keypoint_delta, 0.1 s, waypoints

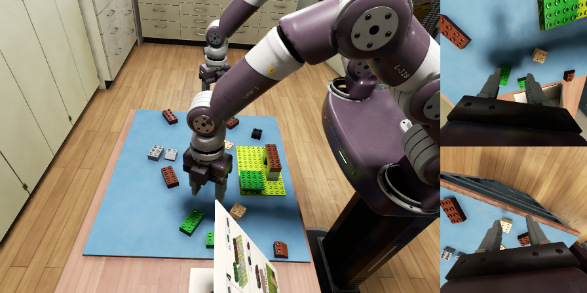R 12 534 818, 0 100 1, 85 0 53, 52. L 7 515 383, 5 100 -4, 90 -6 -43, 52. Base. Camera 1495, 5 69 72, 100 -7 0

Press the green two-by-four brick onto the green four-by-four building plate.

R500500501500500499500501499 L468528464490504505495497516 B501500500
